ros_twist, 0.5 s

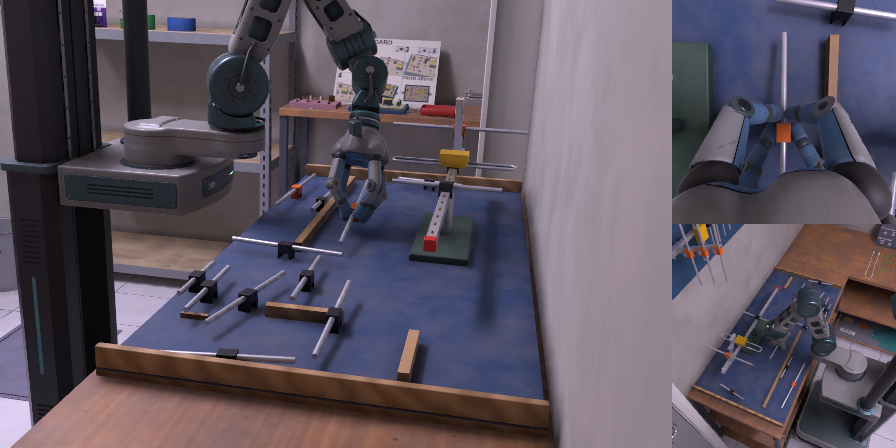R 469 -56 55, 0 -44 -90, -71 63 -31, 18, tips 0 -16 155, 14 0 154, 0 21 157, -22 0 157. Base. Camera 696 -1388 445, -18 94 -29, 98 20 3

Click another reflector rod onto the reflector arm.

twist: {linear: {x: -0.001, y: 0.000, z: -0.036}, angular: {x: -0.12, y: 0.00, z: -0.01}}
gripper: {position: 0.003}
thumb: {thumb_x: 0.000, thumb_y: -0.002, thumb_z: 0.001}
index: {index_x: 0.005, index_y: 0.000, index_z: 0.003}
middle: {middle_x: 0.000, middle_y: 0.010, middle_z: 0.005}
ring: {ring_x: -0.010, ring_y: 0.000, ring_z: 0.005}
cmd_vel: {linear: {x: 0.000, y: 0.000}, angular: {z: 0.000}}
